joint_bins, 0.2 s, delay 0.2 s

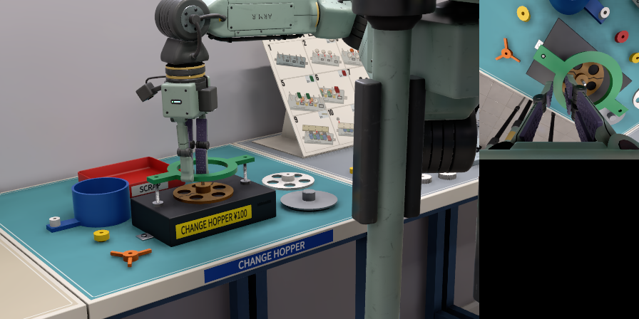R joints 21 108 -75 120 -67 93 51, 511 267 111, 0 0 -100, 78 -63 0, 21. Torso joints 605. Base. Camera -683 594 479, 91 -31 -28, -34 -94 -3

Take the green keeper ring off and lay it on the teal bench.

134 123 134 121 125 138 88 0 128 128 128 128
